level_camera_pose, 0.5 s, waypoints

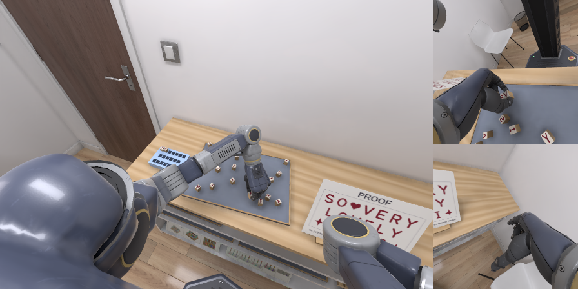R 536 445 -61, 0 100 0, 98 0 19, 72, tips 15 -12 123, 15 106 124, 6 44 75, -10 40 66, -22 39 60. L 129 629 325, 1 100 0, -32 0 95, 4, tips 15 -34 124, 15 -62 125, 6 -44 68, -10 -40 60, -21 -39 55. Base. Head 32 47. Camera 701, 0 73 68, 100 0 0
R634611235500600500598500519072t500500500i500500500m500500500r500500500l500500500 L532657331501600500468500595004t500500500i500500500m500500500r500500500l500500500 B500500500 E500500

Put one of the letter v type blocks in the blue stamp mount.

Rl500501501 L512654345500600500422500563000t500494498i501507498m500499496r499498497l500499498
